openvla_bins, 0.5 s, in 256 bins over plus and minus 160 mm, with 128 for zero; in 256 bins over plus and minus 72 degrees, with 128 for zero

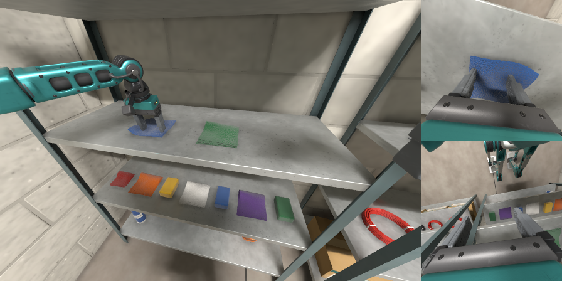R 242 25 120, 0 82 57, -98 -12 17, 94. L -220 -51 535, 3 70 71, -99 -9 14, 66. Camera 1233, 0 -82 -57

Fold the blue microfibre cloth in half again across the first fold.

128 128 128 128 128 128 255 131 140 112 117 79 92 179
